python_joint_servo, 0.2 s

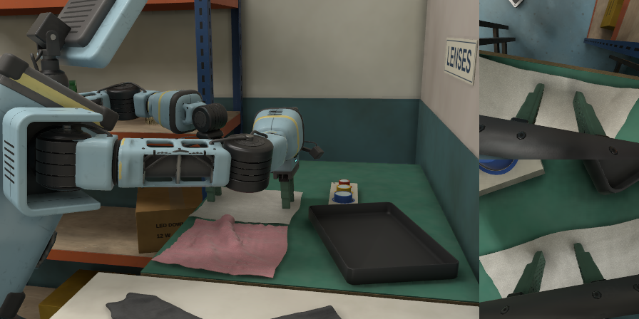R joints 117 31 -78 72 79 -96 -88, 642 -233 819, 3 -4 -100, -80 -60 0, 45. L joints 129 -1 -96 76 96 -84 23, 518 -76 824, 1 -2 -100, 80 60 0, 45. Torso joints 294. Base. Camera -191 -1139 1245, 58 78 -25, 80 -60 -2
right.servo_j([2.049, 0.538, -1.363, 1.250, 1.377, -1.681, -1.529])
right.gripper.move(0.045)
left.servo_j([2.259, -0.010, -1.682, 1.331, 1.679, -1.461, 0.405])
left.gripper.move(0.045)
torso.move(0.294)
base.move(0.000, 0.000, 0.000)

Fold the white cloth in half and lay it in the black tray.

right.servo_j([2.043, 0.541, -1.363, 1.254, 1.375, -1.677, -1.529])
left.servo_j([2.253, -0.011, -1.685, 1.331, 1.673, -1.456, 0.406])
